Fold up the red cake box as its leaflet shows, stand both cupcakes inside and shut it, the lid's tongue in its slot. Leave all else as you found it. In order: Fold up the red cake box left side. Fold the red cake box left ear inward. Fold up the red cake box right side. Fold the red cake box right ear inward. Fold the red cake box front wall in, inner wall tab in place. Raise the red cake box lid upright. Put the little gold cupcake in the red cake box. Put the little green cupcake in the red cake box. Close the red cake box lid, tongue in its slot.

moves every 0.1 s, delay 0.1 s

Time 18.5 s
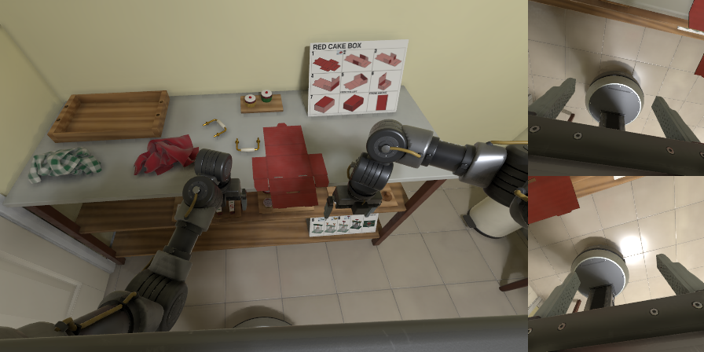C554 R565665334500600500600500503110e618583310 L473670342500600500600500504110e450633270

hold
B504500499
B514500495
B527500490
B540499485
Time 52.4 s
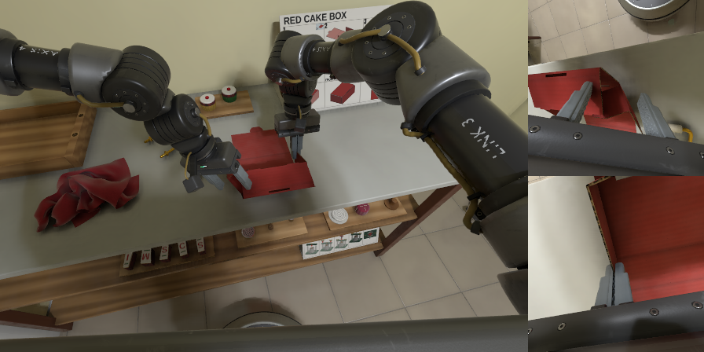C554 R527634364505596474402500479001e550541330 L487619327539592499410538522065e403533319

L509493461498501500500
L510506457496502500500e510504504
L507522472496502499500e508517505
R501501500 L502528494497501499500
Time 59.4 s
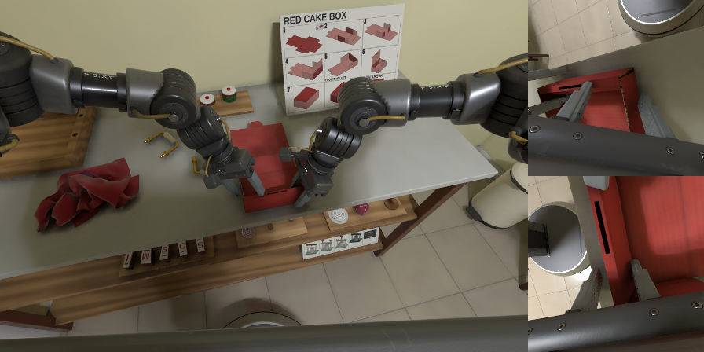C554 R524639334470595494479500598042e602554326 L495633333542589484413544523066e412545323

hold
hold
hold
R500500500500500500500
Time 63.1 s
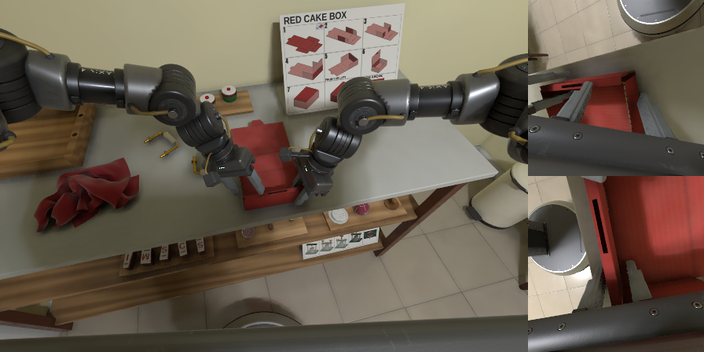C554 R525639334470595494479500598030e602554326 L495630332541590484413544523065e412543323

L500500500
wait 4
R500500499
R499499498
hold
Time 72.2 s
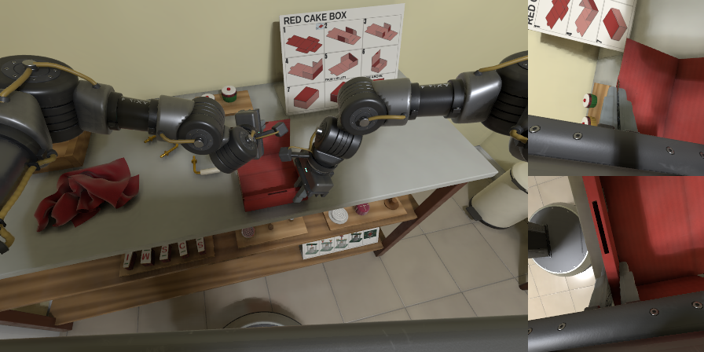C554 R524639334470595494480500598011e602553326 L503613375525545586510587451001e422556325

R500490504491500498500 L504495490494501499500
R499485506485500496500 L498491508490501498500
R498481507480500495500 L496489517487501498500
R498479509477500495500 L495488521482500497500
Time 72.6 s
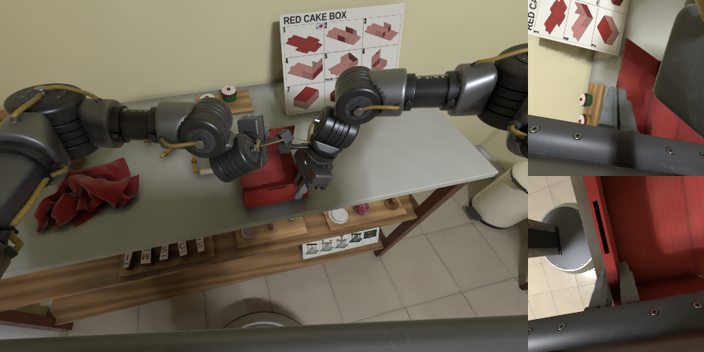C554 R524635335473594480480515597011e596549328 L504610370527551582511582445001e420563324

R498479510477501495500 L495489520479500496500
R498482509479501495500e454483509 L496492516481500496500
R498487507484501496500e459483506 L496495512485500497500
R500499501498500498500 L498497507491500499500
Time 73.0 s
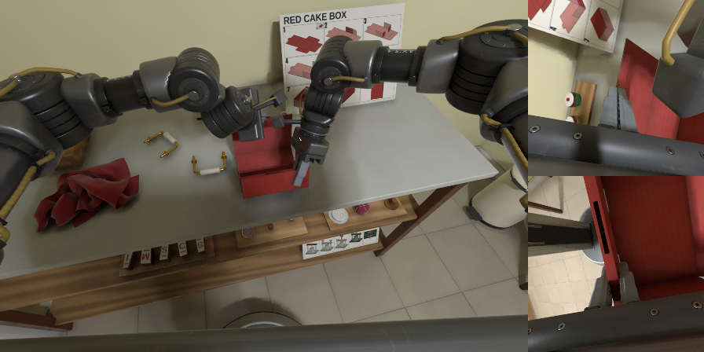C554 R523627339477585453482544588011e580543331 L503607377530569566515565425001e420558324

R502511493511500501500 L499499503
R505521487522500504500 L501501500500500501500
R505524487527500505500e549521489 L502502500502500501500
R502524490527500506500e541522489 L500503502503500501500
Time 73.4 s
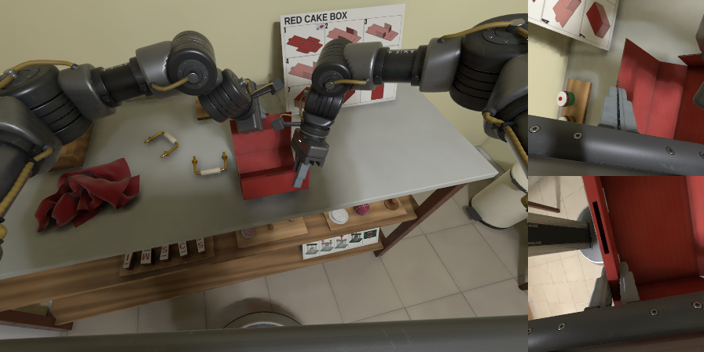C554 R524631337476590464481532593011e589545330 L503607379531572562516560422001e420557324

R500522493524500505500e528519491 L498503502
R499514496515500503500 L497502502
hold
hold
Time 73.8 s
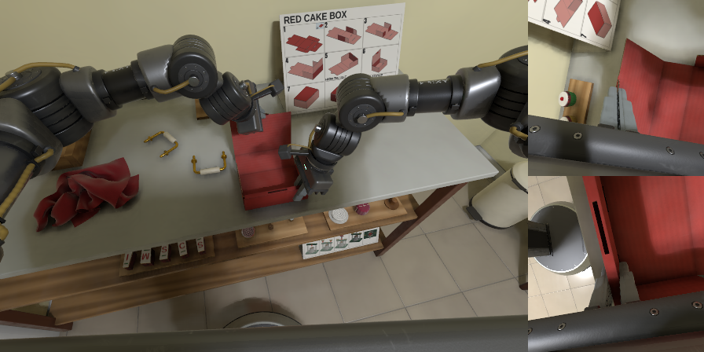C554 R524638334470595494480500598011e601551326 L502608379530571564516562424001e420558324

hold
hold
R500501500499500501523 L500500500501501501540
R500500500 L500499499501501501540
R500495500 L499495496500500501540
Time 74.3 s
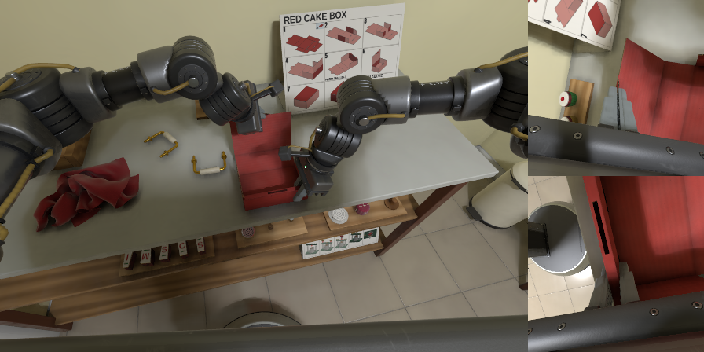C554 R525638334470595494480500598018e602551326 L502608379530570565515563424001e420558324

R500488500 L495491491498500500540
R500475499 L482485483489497503540e498471502
R500465499 L466482477479494507540
R499460500 L451484481479492507540e486441497
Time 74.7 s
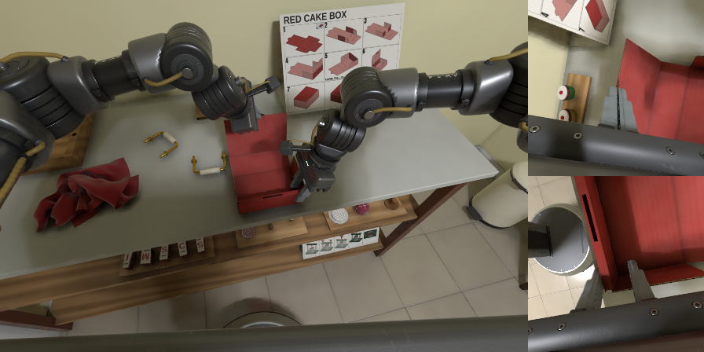C554 R524632334469595494480500598034e602549326 L498604375527576559516557419002e419555324

R500463500 L442495489484492505540e470447490
R500469500 L436499497488491503540e464452485
R499477500 L436501499489492502538e465469484
R499488500 L438501499490492501500e463483483
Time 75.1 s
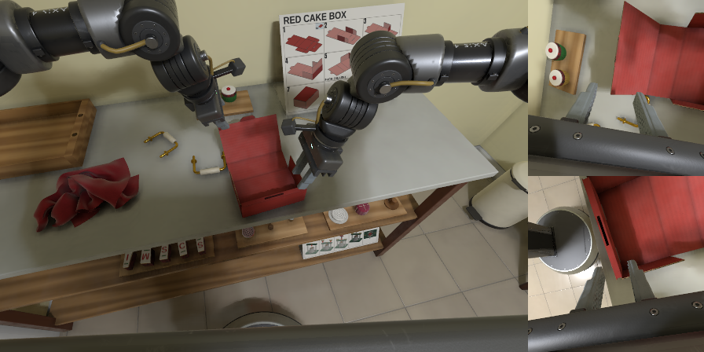C554 R525617334470595494480500598034e604537325 L472601371515589542524538411067e406531320

L439502499490492501500e465494484
L440502499490492502500e470491484
L440501500491492502500e474489484
L440500499491493502500e477484483
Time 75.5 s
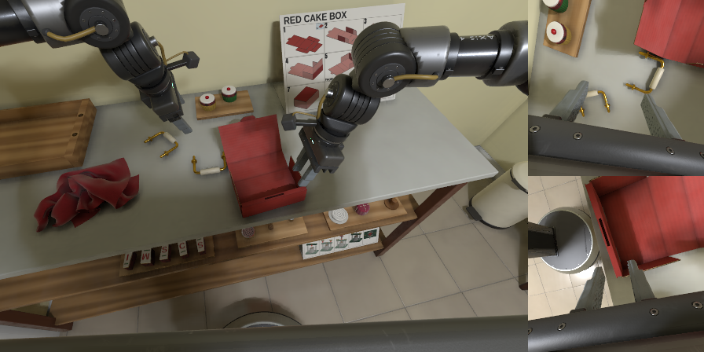C554 R524616334470595494480500598034e604537325 L451602371510594533532528409076e396529315

L438500498491492502500e478486483
L439500499491492501500e482490486
L441501499491492501500e486492488
L440501499491492502500e492490491
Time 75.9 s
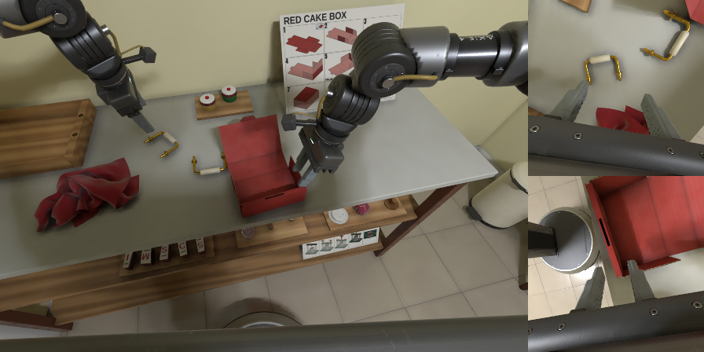C554 R524617334470595494480500598034e604537325 L427602370506597522541517411076e387524309

L440501499491492502500e495493494
L441500499491493502500
L440500498491492502500
L440500499491492502500
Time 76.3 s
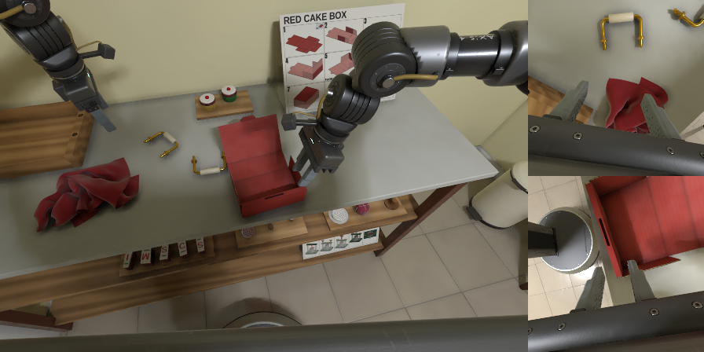C554 R524616334470595494480500598034e604537325 L402602370502600509550507414076e384521306

L444501499492493502500
L464500500495496502500
L486500500498498501500
hold
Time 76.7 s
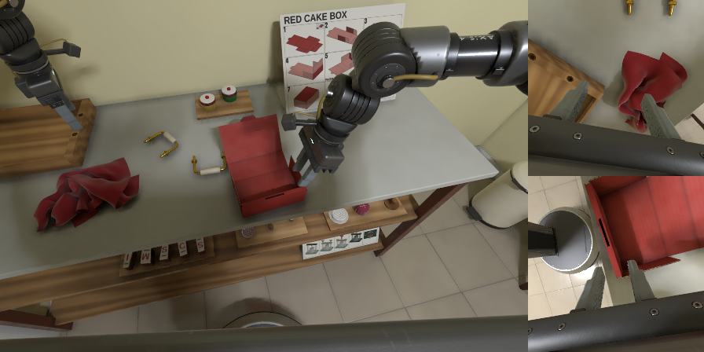C554 R525616334470595494480500598034e604537325 L384603369501600500557500418076e388523308

hold
hold
hold
hold
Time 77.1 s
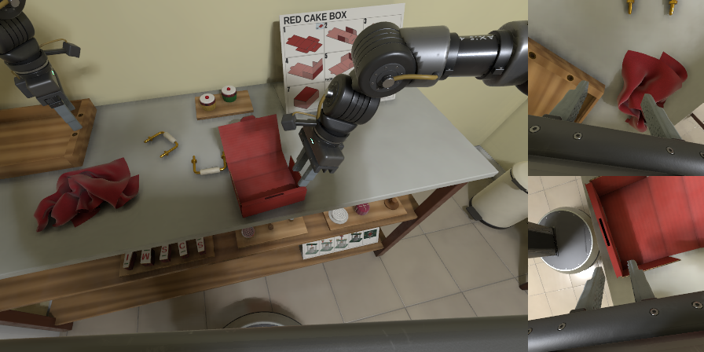C554 R524616334470595494480500598034e604537325 L384603370500600500557500418076e388523309

L501500500
hold
hold
hold
B501500496
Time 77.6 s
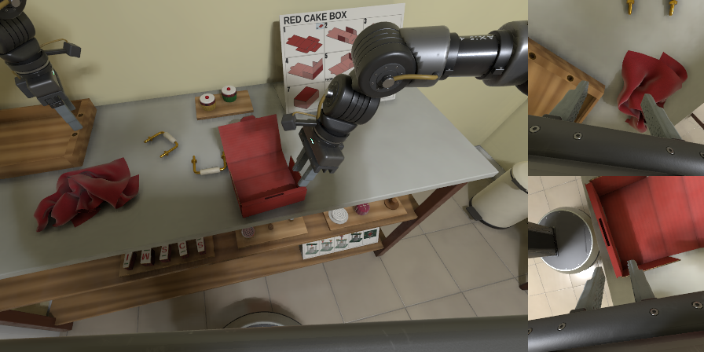C554 R524616334470595494480500598034e604537325 L384603370500600500557500418076e388523309

B506500485
B512500467
R502501501500501500500 L503501503 B517499450
B521499437
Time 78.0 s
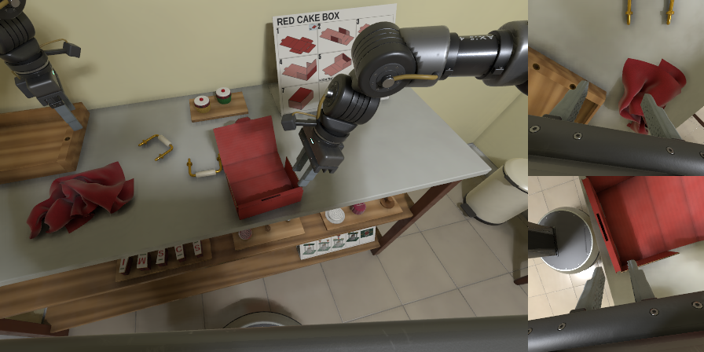C554 R525616334470595494480500598034e607537325 L384603370500600501557500418076e391524313

R504501502 L505500503 B523498430
R502500500 B525498427
B524498429
L499499499 B521498438
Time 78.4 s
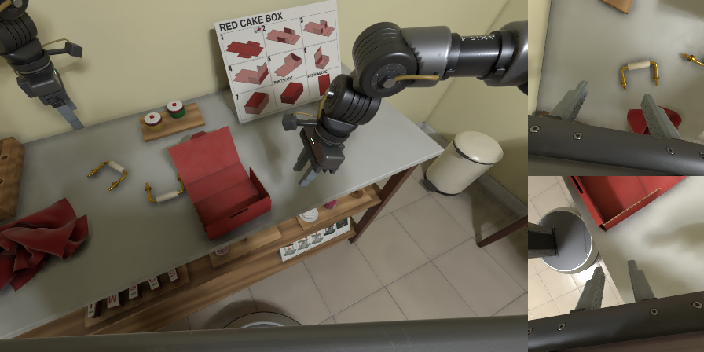C554 R525617334470595494481500598034e606537323 L385603370500600500557500418076e391524313

B518499447
L499499498 B513499465
L498499497 B507499482
R498499498
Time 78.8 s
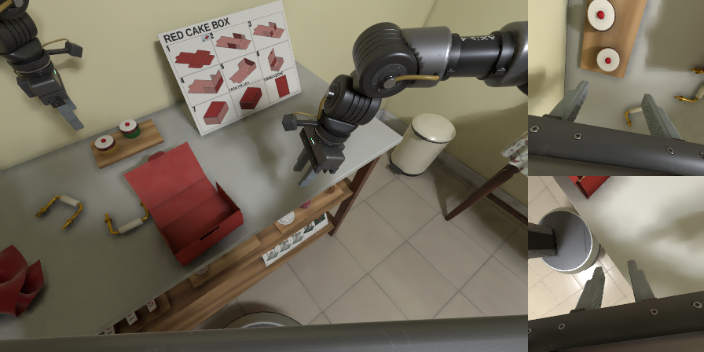C554 R525617334469595494481500598034e604537324 L384603370500600500557500418076e388524309

R497498498 L496499497
hold
L500500500
R501501501
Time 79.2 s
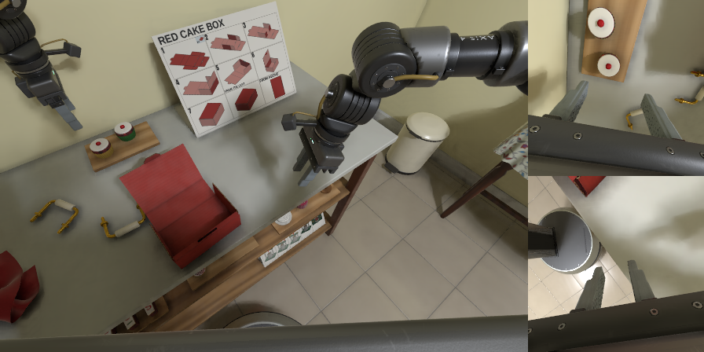C554 R525616334470595494481500598034e604537325 L384603370500600500557500418076e389524310

hold
hold
L499515502500498500500
L498532506500496500500
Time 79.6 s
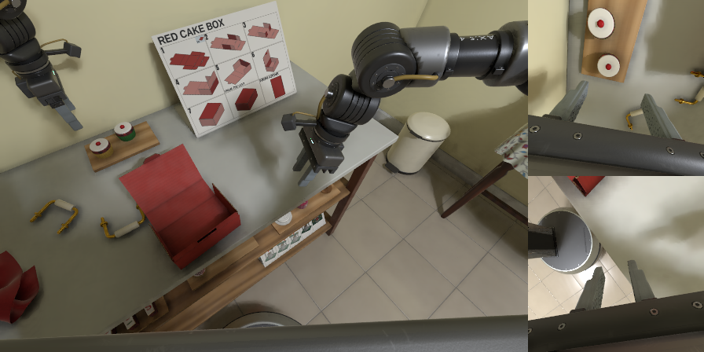C554 R524616334470595494481500598034e604537325 L384603370500600500557500418076e388525310

L498542508500496500500
L498541509500496500500
L498541508500496500500
L498540506500496500500
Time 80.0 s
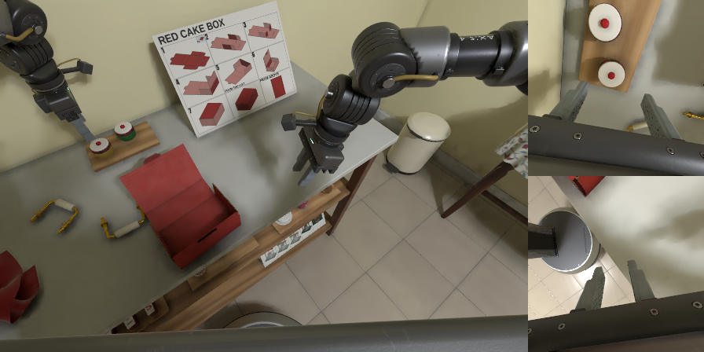C554 R524617334470595494481500598034e604537325 L383619373500600500562500422076e392536314

L499541504
L500540503501499500500
L499533501
L499521500
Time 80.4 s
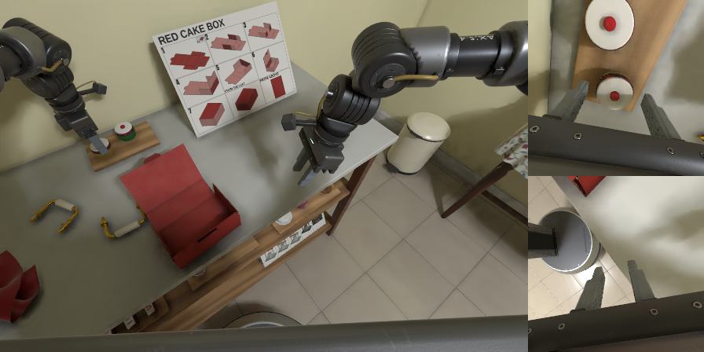C554 R524616334470595494481500598034e604537325 L383635374500600500565500424076e395548316

L500510500
hold
hold
hold
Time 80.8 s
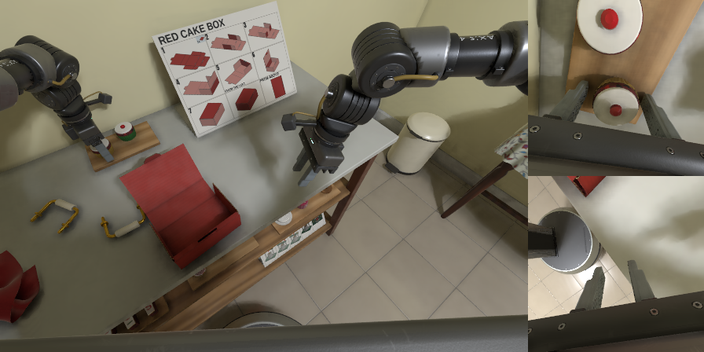C554 R524616334470595494481500598034e604537325 L383639374500600500565500424076e395550316

hold
L500500500500500500476
hold
hold
hold
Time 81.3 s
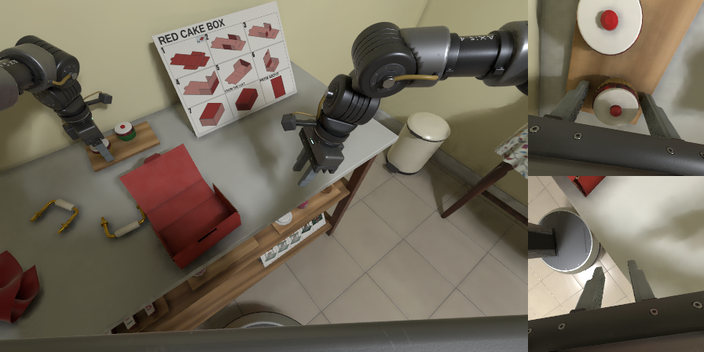C554 R524616334470595494481500598034e604537325 L383639375500600500565500424068e395550316

hold
hold
R494501497501497501500 L500496499
R483503492503491504500 L500491499500500500497
R474504487504486506500 L500476500500500500497
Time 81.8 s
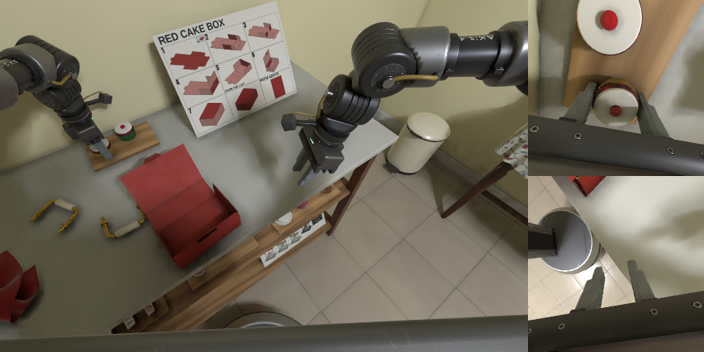C554 R523617333469595494478499598034e602538325 L383638374500600500565500424055e394549316

R472505486504485507500 L500456500500500500497
R471505485504484508500 L501439499500499500497e493458494
R472505485505484508500 L504434497500499500497e496454493
R472504485505484508500 L516444490499500500497e492457488
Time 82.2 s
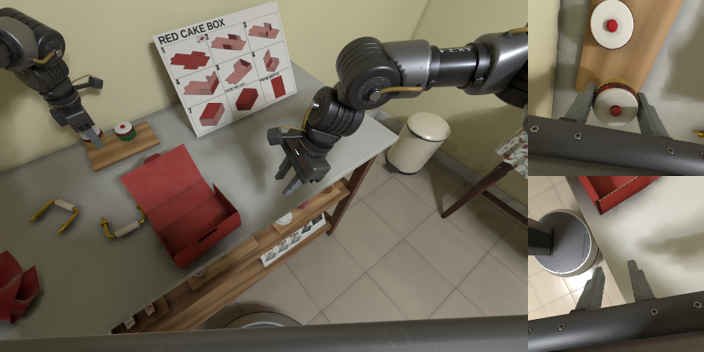C554 R512619328461592492458490590034e598542327 L383620374500600501565500424055e392534314

R472505485504485507500 L532460480499500500497e484462482
R477504489503488505500 L545477472500500500497e479470479
R487502494502494503500 L552490467500500500497e483478482
R497500498 L555498465500500500497e489487488
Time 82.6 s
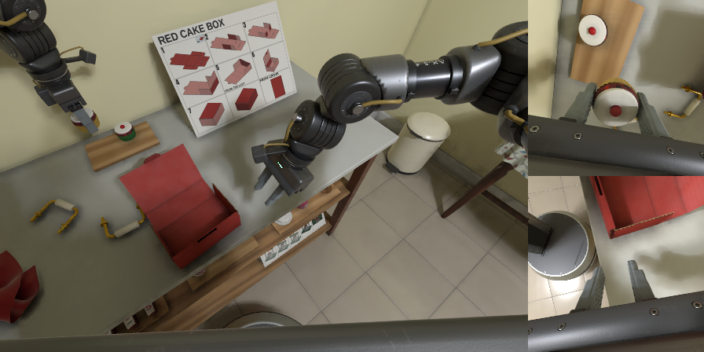C554 R501621323456589489443482580034e592546329 L396606366500600501565501424055e385521306

L558500465e495493494
L558500466e503491499
L556500466e509488502
L556500465e514490506
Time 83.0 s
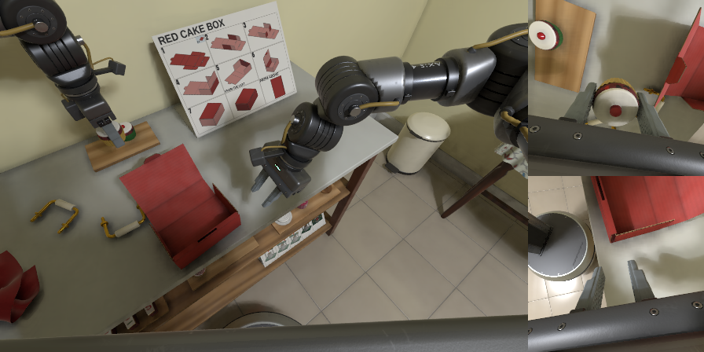C554 R501621323455589489443481580034e592546329 L415606354499600501565501424055e384519305

L557501465e517494509
L558501466e522496513
L557500466e526497515
L557500466e531496516
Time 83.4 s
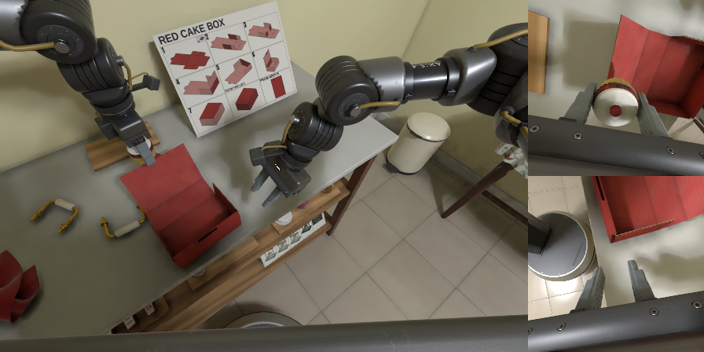C554 R501621323455589489443481580034e593546329 L440606339499600501565501424055e394515309

L557501465e536496517
L554507467e540501519
L551518469e542511521
L538535477e536524521
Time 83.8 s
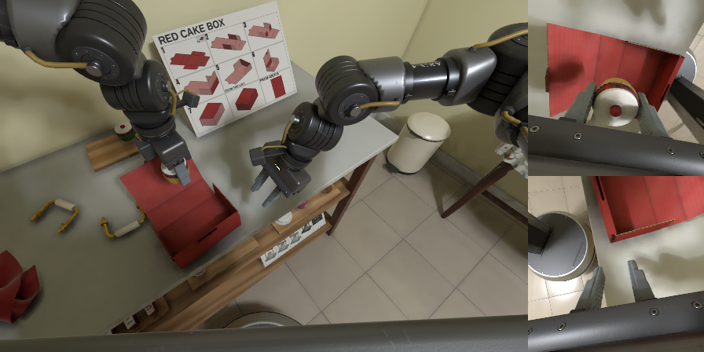C554 R501621323455589489443481580034e593546329 L460607327499600501565501424055e405514315

L520551488e523539519
L506547496e510537513
L500528499e503522506
L499507500500500499497e500504500
